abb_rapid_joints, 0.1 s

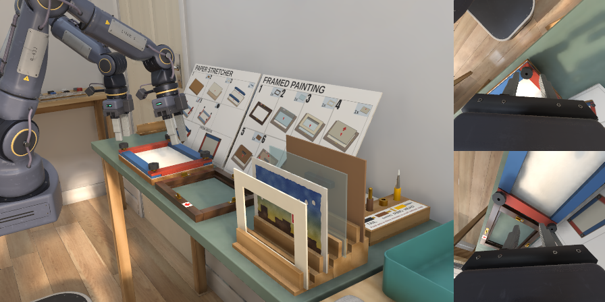R joints -29 27 -33 99 -23 54 64, 476 -273 112, 8 -23 -97, 80 60 -8, 41. L joints -34 37 4 101 -22 55 7, 395 -20 85, 1 -1 -100, 71 70 0, 42. Torso joints 440. Base. Camera -2 -1338 440, 48 82 -31, 85 -52 -5
T_ROB_R: MoveAbsJ [-29.2,27.2,-33.1,99.3,-23.0,54.5,64.3], vmax, fine, tool0;
T_ROB_R: g_MoveTo 40.8;
T_ROB_L: MoveAbsJ [-33.5,37.2,4.2,101.1,-22.5,55.2,6.7], vmax, fine, tool0;
T_ROB_L: g_MoveTo 42.2;
Set_torso [439.7];
Set_base [0.0,0.0,0.0];

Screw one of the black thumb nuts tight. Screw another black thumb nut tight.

T_ROB_R: MoveAbsJ [-21.7,29.6,-27.9,92.9,-18.5,55.9,49.6], vmax, fine, tool0;
T_ROB_L: MoveAbsJ [-33.9,38.7,4.3,100.6,-22.1,55.6,7.2], vmax, fine, tool0;
Set_base [-0.2,-0.3,0.0];
